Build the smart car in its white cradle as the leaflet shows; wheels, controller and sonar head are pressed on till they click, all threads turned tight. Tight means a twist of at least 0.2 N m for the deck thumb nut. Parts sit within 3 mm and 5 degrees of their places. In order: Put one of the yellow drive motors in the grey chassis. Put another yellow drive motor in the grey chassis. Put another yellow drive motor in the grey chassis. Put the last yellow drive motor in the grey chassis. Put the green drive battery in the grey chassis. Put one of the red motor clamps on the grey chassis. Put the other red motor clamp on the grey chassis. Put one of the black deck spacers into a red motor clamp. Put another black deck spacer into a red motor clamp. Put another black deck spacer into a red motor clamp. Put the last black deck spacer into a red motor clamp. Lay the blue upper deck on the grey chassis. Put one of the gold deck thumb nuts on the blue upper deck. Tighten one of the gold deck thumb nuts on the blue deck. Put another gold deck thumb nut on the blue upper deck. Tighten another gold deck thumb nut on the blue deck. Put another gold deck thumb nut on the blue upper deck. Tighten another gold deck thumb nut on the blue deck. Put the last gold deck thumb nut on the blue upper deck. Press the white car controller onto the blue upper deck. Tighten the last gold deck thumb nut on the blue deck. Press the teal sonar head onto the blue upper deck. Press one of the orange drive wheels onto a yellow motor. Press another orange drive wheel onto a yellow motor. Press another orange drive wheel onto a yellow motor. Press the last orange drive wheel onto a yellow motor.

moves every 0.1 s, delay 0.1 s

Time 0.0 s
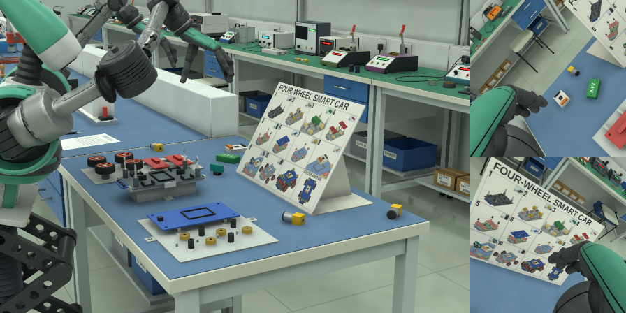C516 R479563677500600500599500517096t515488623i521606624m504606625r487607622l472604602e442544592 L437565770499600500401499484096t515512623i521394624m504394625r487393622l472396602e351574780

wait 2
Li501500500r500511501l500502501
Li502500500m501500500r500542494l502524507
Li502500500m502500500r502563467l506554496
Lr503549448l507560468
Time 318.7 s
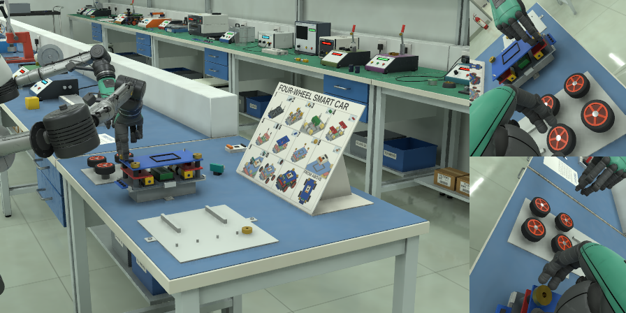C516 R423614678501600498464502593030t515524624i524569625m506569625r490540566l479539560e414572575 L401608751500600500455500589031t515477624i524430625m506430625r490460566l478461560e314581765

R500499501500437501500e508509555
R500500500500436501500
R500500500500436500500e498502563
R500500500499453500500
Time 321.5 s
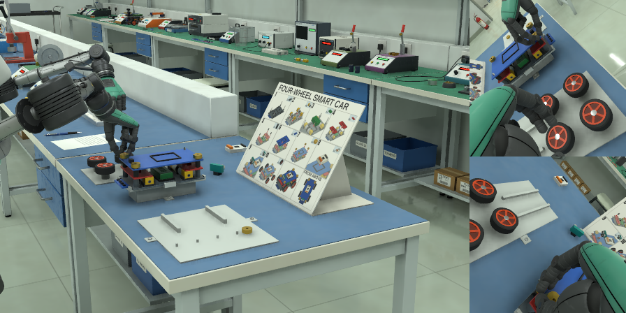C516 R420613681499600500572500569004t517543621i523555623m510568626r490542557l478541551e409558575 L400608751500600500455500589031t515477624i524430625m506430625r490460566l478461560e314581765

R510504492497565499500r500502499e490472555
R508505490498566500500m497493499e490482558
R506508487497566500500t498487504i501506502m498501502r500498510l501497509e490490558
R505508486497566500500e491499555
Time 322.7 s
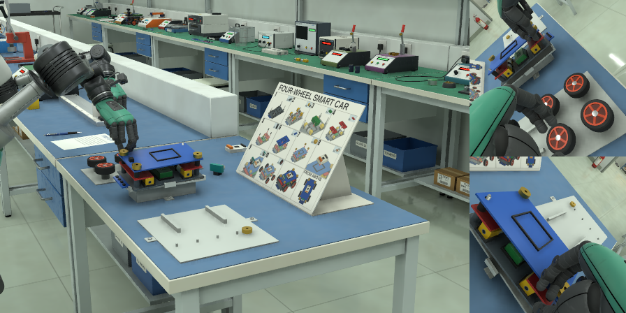C516 R423611683501600502578501437010t515532624i523559625m506555622r490540566l479539560e402546613 L400608751500600500455500589031t515477624i524430625m506430625r490460566l478461560e315581765

Ri502511502m496527508
Rt500496500i501514501m496531507
Rt500493500i501518500m496537505
R503508487498491500500i501518500m496539504
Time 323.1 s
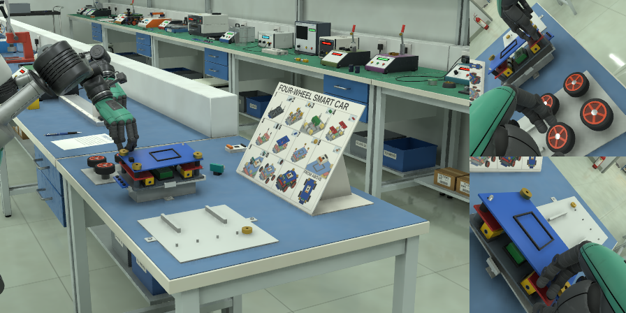C516 R422610684501600502578501438017t515530624i524564626m505558624r490540566l479539560e402546613 L400608751500600500455500589031t515477624i524430625m506430625r490460566l478461560e314581765

R504514478496469501500i500516500m496539503
R506516473496450501500i501515501m496539504e513502445
R506516475496442501500m497541506e513507437
R504500496501507501500t500501500i501509501m498543509e499501507 B500500500
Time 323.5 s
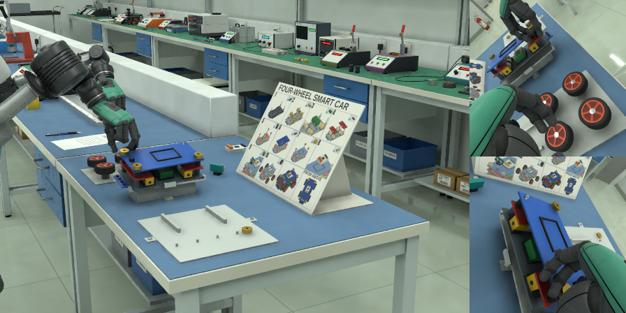C516 R421611682501600500598499482027t515525624i524576625m505557618r490540566l479539560e404546603 L399608752500600499455501589031t515477624i524430625m506430625r490460566l478461560e314581765

Ri500495500
R506505501i499489500m498542508
Ri499489500
hold
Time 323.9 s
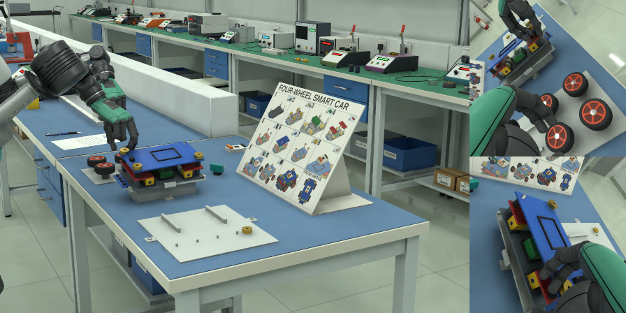C516 R420610683501600502594500467029t515526624i524575626m505564623r490541566l479539560e403545605 L400608752500600499455500589031t515477624i524430625m506430625r490460566l478461560e314582765

Ri500497500m499537505
Rm500537505
hold
R508507494499501500500
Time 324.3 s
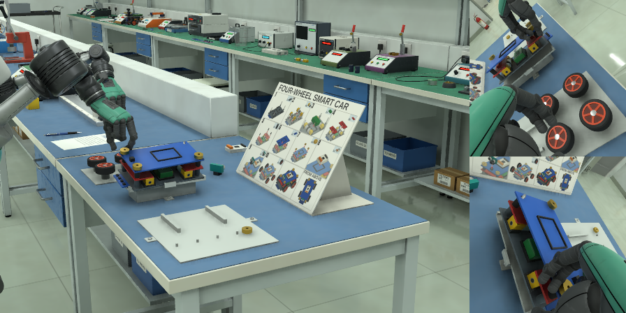C516 R420609683501600502594500467026t515526624i524569626m506565624r490541566l479539560e403545606 L400608751500600500455500589031t515477624i524430625m506430625r490460566l478461560e314581765

Rm500536504
R508507495
R508508495m500536504
R508509496
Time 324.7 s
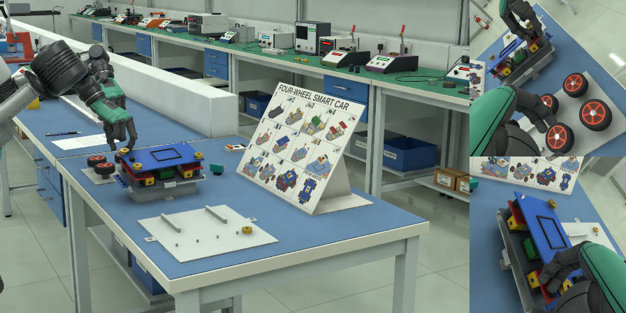C516 R420610683501600502594500466026t515526624i524568626m506565624r490541566l479539560e403545606 L400608751500600500455500589031t515477624i524430625m506430625r490460566l478461560e314581765

R507509496m501536504
R507509496
R507509496
R507509496m500536504
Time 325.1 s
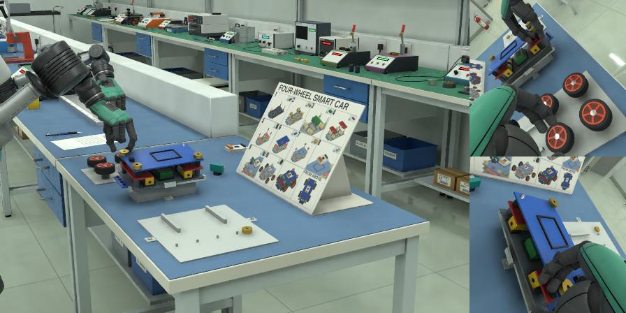C516 R419611684501600502594500466026t515526624i524568626m507565624r490541566l479539560e403546607 L400608751500600500455500589031t515477624i524430625m506430625r490460566l478461560e314581765

R507509496
R507509496
R507509496m499536504
R507509496
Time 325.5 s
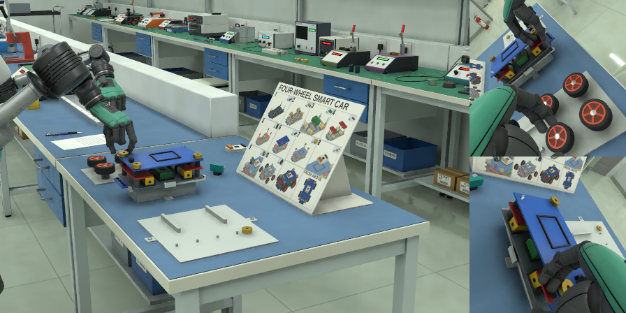C516 R419613685501600502594500466026t515526624i524568626m507565624r490541566l479539560e404546608 L400608751500600500455500589031t515477624i524430625m506430625r490460566l478461560e314581765

R507508496
R507508495m499536504
R507509495
R507509495
